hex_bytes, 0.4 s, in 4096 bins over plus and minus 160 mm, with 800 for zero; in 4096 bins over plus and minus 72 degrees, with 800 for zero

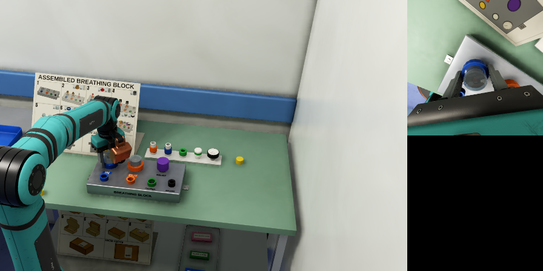R -290 981 1217, 0 100 0, 77 0 64, 55. Base. Camera 1845, 3 57 82, 100 -5 0

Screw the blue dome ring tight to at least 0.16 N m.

8008008007FF8018D595F800800800
